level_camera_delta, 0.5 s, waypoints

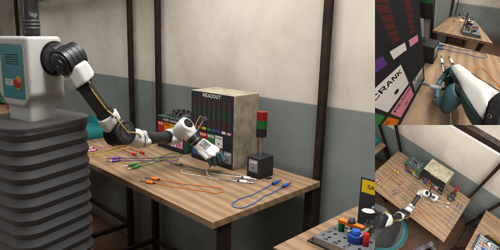R 136 553 1765, 38 87 31, 65 -1 -76, 1, tips 16 35 106, 18 57 108, 6 45 63, -10 43 56, -22 41 51. Base. Camera 1435, 0 21 98, 100 0 0

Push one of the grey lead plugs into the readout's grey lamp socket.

R498500498501500501499t502508496i502493496m500501499r500500499l500500499 B500499500
